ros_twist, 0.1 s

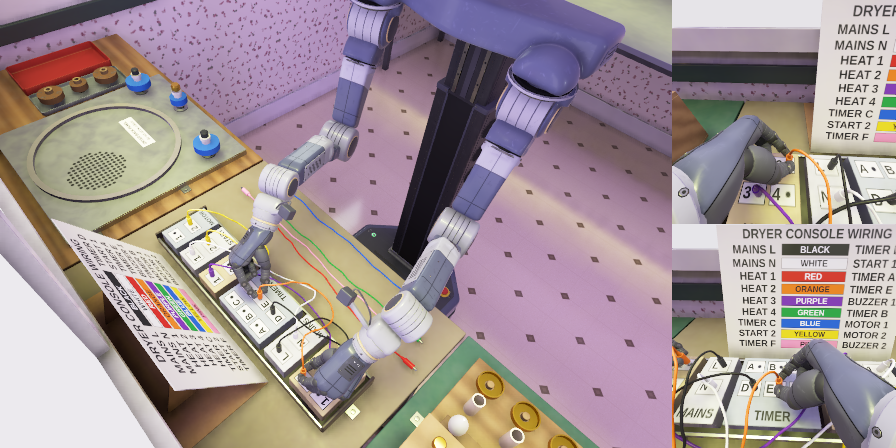R 624 12 77, 15 56 -81, 96 -27 -1, 0, tips 14 38 124, 16 59 126, 7 45 63, -10 43 57, -22 41 52. L 670 216 78, 19 -55 -81, -94 -33 1, 0, tips 15 -37 125, 16 -58 126, 7 -45 64, -10 -43 57, -21 -42 52. Base. Camera 883 437 920, -47 -41 -78, -71 70 7

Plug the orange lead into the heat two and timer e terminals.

right_twist: {linear: {x: -0.002, y: -0.001, z: -0.021}, angular: {x: 0.00, y: 0.00, z: 0.00}}
right_gripper: {position: 0.000}
right_thumb: {thumb_x: 0.000, thumb_y: 0.000, thumb_z: 0.000}
right_index: {index_x: 0.000, index_y: 0.000, index_z: 0.000}
right_middle: {middle_x: 0.000, middle_y: 0.000, middle_z: 0.000}
right_ring: {ring_x: 0.000, ring_y: 0.000, ring_z: 0.000}
right_little: {little_x: 0.000, little_y: 0.000, little_z: 0.000}
left_twist: {linear: {x: -0.002, y: 0.000, z: -0.018}, angular: {x: 0.00, y: 0.00, z: 0.00}}
left_gripper: {position: 0.000}
left_thumb: {thumb_x: 0.000, thumb_y: 0.000, thumb_z: 0.000}
left_index: {index_x: 0.000, index_y: 0.000, index_z: 0.000}
left_middle: {middle_x: 0.000, middle_y: 0.000, middle_z: 0.000}
left_ring: {ring_x: 0.000, ring_y: 0.000, ring_z: 0.000}
left_little: {little_x: 0.000, little_y: 0.000, little_z: 0.000}
cmd_vel: {linear: {x: 0.000, y: 0.000}, angular: {z: 0.00}}
